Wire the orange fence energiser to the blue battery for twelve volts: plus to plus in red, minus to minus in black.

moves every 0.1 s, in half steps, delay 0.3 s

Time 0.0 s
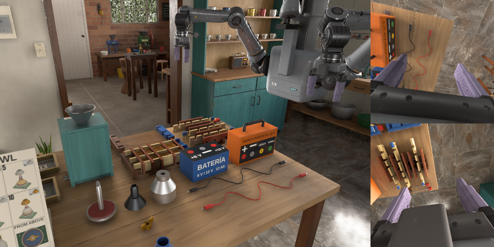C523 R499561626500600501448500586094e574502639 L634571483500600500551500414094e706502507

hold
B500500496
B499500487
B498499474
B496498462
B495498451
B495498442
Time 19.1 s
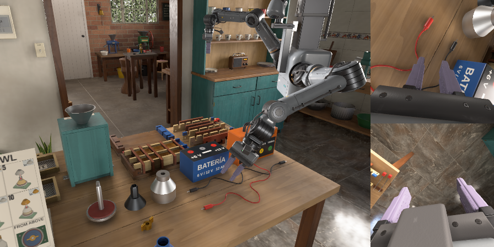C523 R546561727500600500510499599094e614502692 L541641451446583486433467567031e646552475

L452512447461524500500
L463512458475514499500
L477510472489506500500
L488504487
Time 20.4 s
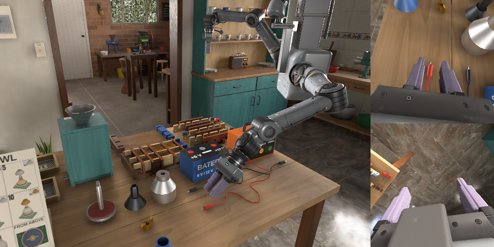C523 R546561727500600500510500599094e614502692 L526646434438572470456500590031e637569475

L500524500
L500510500
hold
hold
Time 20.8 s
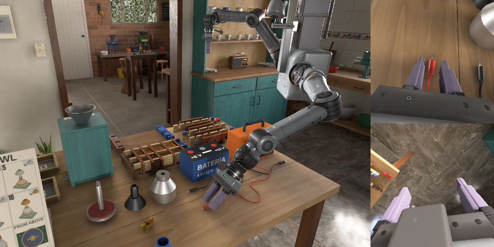C523 R546561727500600500510499599094e614502692 L526658435438572470457500590031e635577476

L500500500500500500468
hold
hold
hold
hold
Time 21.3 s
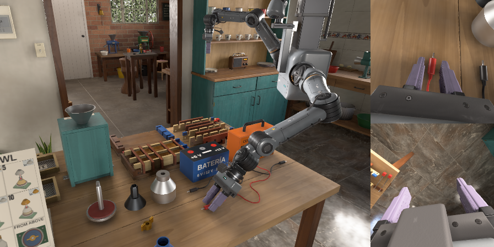C523 R546561727500600500510500599094e614502692 L526659435438572470457500590031e635578476

hold
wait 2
L501484503
L502462505
L503434514506498500500
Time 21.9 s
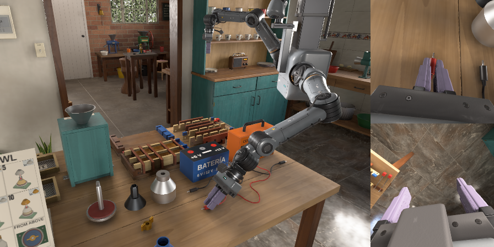C523 R546561727500600500510500599094e614502692 L526659435438572470457500590012e635578476

L505416527515494501500
L507414539531486503500
L508426546545480506500
L509440550554476505500
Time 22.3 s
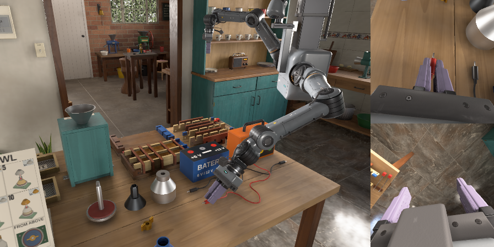C523 R546561727500600500510500599094e614502692 L526651436438572471456498590012e637572475

L510452553557476502500
L511458556556474498500
L513462556555472495500
L511468560556472494500
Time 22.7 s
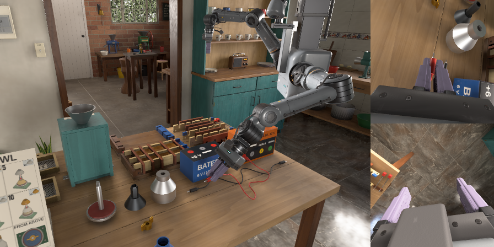C523 R546561727500600500510500599094e614502692 L528634447438578487443467575012e642558475

L512470563557474492500
L514474563554474487500
L514478563553472484500
L514482565552472481500
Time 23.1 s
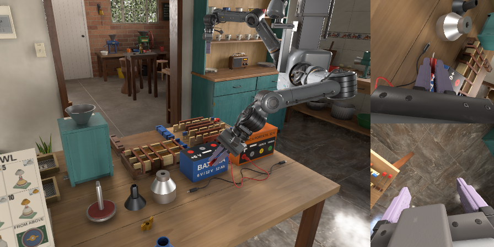C523 R546561727500600500510500599094e614502693 L530626459441581506430446546012e643557475

L514486565551472479500
L514488563552472475500
L516490564551474472500
L515494561548474469500
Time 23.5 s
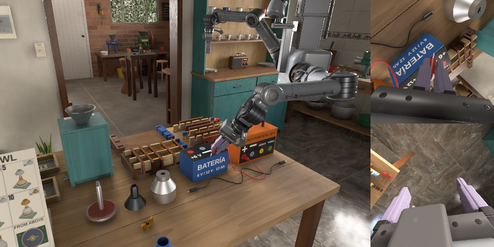C523 R546561727500600500510500599094e614502692 L534621473447580527418444506012e643558475

L515498561546476468500
L515500561544478468500
L517504562540480468500
L514508553526486478500
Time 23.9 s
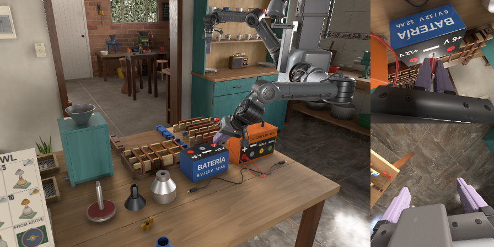C523 R546561727500600500510500599094e614502692 L537619487456576547411467470012e641561475

L511510538513494488500
L505506519
hold
hold
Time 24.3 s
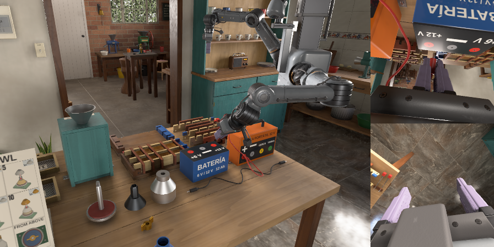C523 R546561727500600500510499599094e614502692 L541620501464570562413498452012e641563475

L500500500
L500500500500498500500
hold
L500500500500500500500
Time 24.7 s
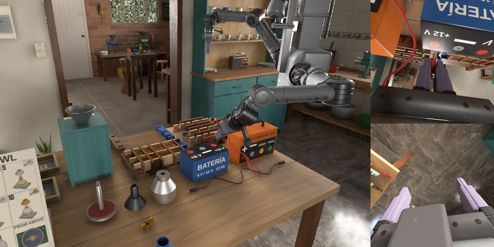C523 R546561727500600500510500599094e614502692 L541621502465569563413500451012e641562475

hold
hold
hold
hold
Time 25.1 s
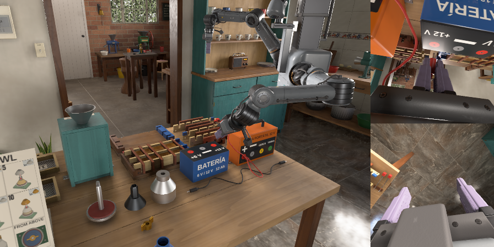C523 R546561727500600500510500599094e614502692 L541621502464569563413500451012e641562475

hold
hold
hold
hold
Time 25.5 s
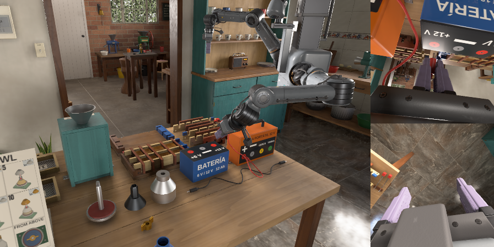C523 R546561727500600500510500599094e614502692 L541621502465569563413500451012e641562475

L492504510
L486510520
L486520527
L487528523
L492528514
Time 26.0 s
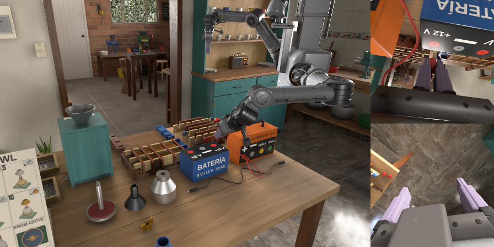C523 R546561727500600500510500599094e614502692 L539622504465569563413500451012e640564475

L496522505
L499520502
L500518500
L502520501499500497500
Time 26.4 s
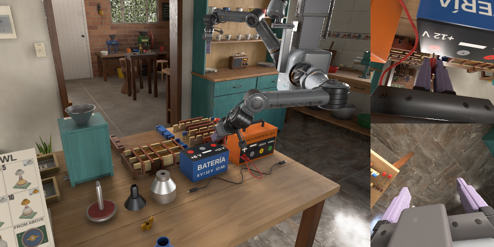C523 R546561727500600500510499599094e614502692 L538627508465569563413500451012e638566475

L504526501
L507534503498500495500
L511538504496500494500
L511536504
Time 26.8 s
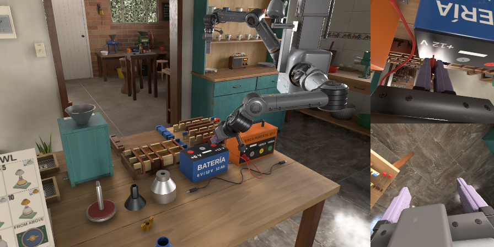C523 R546561727500600500510500599094e614502692 L538631508465570563413500451012e638567475

L511530504
L507518503495498496500
L504508501496498499500
L502504501498500499500
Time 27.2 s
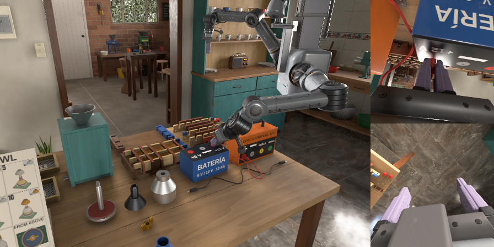C523 R546561727500600500510500599094e614502692 L538632508465569563413500451012e638567475

hold
hold
hold
L500500500500500500500
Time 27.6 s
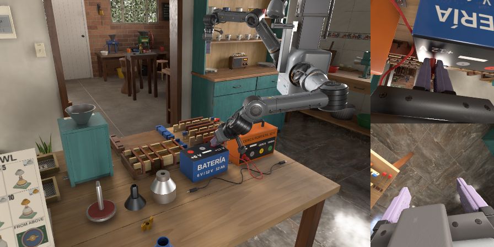C523 R546561727500600500510500599094e615502693 L538632508465569563413500451012e638568475

hold
hold
hold
L500500500500500500520
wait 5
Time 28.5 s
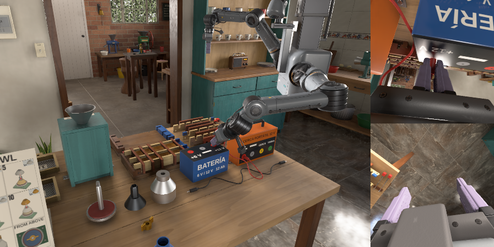C523 R546561727500600500510500599094e615502693 L538632508465569563413500451012e638568475

hold
hold
hold
hold
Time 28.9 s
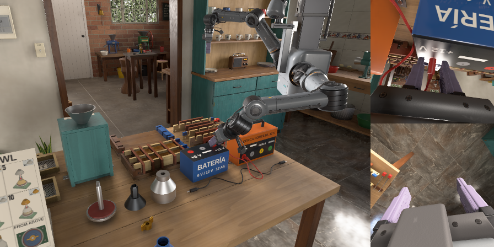C523 R546561727500600500510500599094e614502693 L538632508465569563413500451032e638568475

L509494488498500499500
L515486472
L510480446493504508500
L501478425483510517500
L493486429472518528500
L485496443463526535500
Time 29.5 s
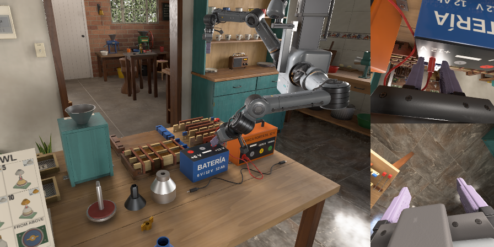C523 R546561727500600500510500599094e614502693 L539630503464570562413499451032e639566475

L482504452459528536500
L479506454457528535500
L477506455455528534500
L476508457452528531500
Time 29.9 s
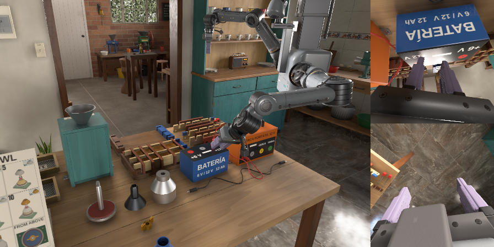C523 R546561727500600500510500599094e614502693 L537628489457574552410469469032e640563475

L473510458450530530500
L473510458451530528500
L473512460450530524500
L472514461449530521500
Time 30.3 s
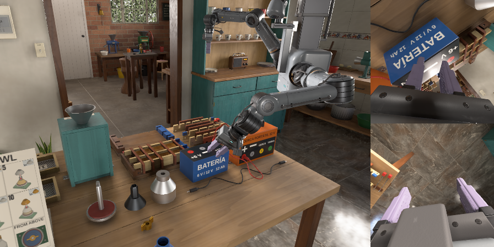C523 R546561727500600500510500599094e614502693 L532630479448578535418443505032e642561475

L471516463448530519500
L472514466447530516500
L474516468446528513500
L473518470444528511500
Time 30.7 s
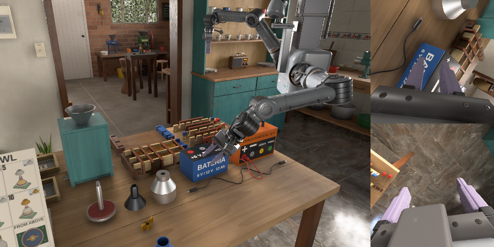C523 R546561727500600500510500599094e614502692 L526633470440578519435439546032e640561475

L474520473443530508500
L475520475444528506500
L476522478445526505500
L477526483448524502500
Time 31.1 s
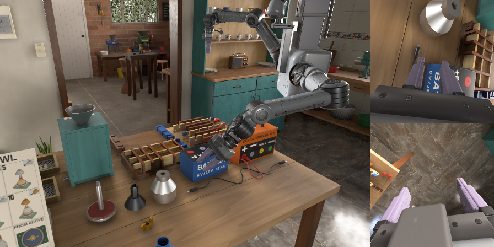C523 R546561727500600500510500599094e614502692 L520636463435576500455461580032e638565475

L480528490464516499500
L484524498481508499500
L490516498
hold
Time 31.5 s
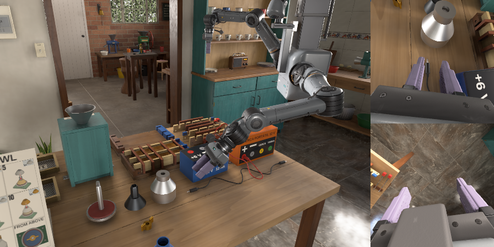C523 R546561727500600500510499599094e614502692 L515642459431571484472495596032e636572475

L500500500500500500500
hold
L500504500
L499522502
L499544502
